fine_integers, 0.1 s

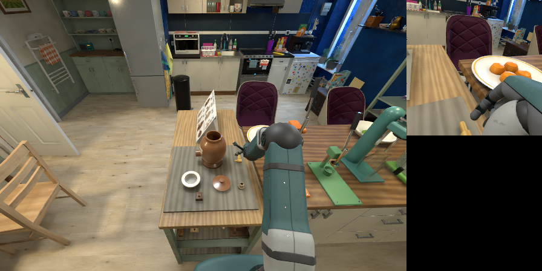R 725 -57 986, 37 38 -85, 73 -68 1, 25, tips 15 19 124, 15 75 125, 6 43 74. Base. Camera 25 173 1724, 76 0 -65, 0 -100 0
72549,-5726,98623,-25922,-11380,-7553,2467,1467,1926,12409,1485,7456,12481,624,4330,7447,0,0,0

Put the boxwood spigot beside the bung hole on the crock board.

74731,-9021,94356,-26115,-10204,-8236,2451,1448,1930,12424,1477,7470,12483,622,4331,7459,0,0,0
